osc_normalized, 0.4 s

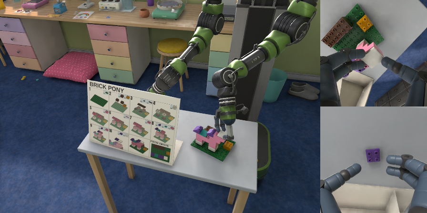R 397 -420 41, 0 0 -100, -15 99 0, 43, tips 0 -30 129, 12 30 130, -12 29 130. L 543 -90 119, 6 -1 -100, 90 44 5, 27, tips 0 22 129, 12 -22 130, -12 -22 130. Base. Camera 1244 -96 848, -72 -26 -65, -30 95 -5

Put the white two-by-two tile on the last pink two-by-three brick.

[0.002, -0.002, -0.139, -0.007, -0.005, 0.015, 0.41, 0.000, 0.025, 0.000, 0.000, -0.026, 0.001, 0.000, -0.027, -0.001, -0.002, -0.005, 0.036, 0.000, 0.000, 0.000, 0.60, 0.000, -0.003, 0.005, 0.000, 0.014, 0.001, 0.000, 0.015, -0.001, 0.000, 0.000, 0.000]
